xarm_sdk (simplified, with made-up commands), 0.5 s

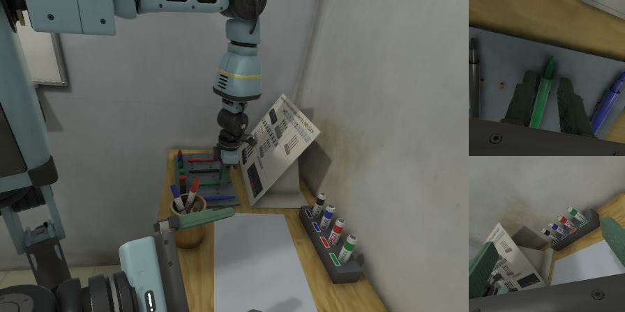R 421 332 244, 7 99 -10, 75 -12 -65, 110. L 18 599 31, -2 -5 -100, 92 -39 0, 24. Base. Camera 563 194 503, -68 55 -49, 58 81 11
right.set_servo_cartesian([420.5, 332.4, 244.1, -99.0, -49.1, 2.7])
right.set_gripper_position(850)
left.set_servo_cartesian([17.8, 599.1, 30.9, -179.9, 3.2, 67.3])
left.set_gripper_position(188)
base.move(0.0, 0.0, 0.0)

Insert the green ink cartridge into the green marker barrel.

right.set_servo_cartesian([420.7, 332.2, 244.2, -99.0, -49.1, 2.7])
left.set_servo_cartesian([17.8, 600.0, 21.5, -179.8, 3.0, 67.3])
left.set_gripper_position(3)
base.move(0.1, -0.3, 0.0)
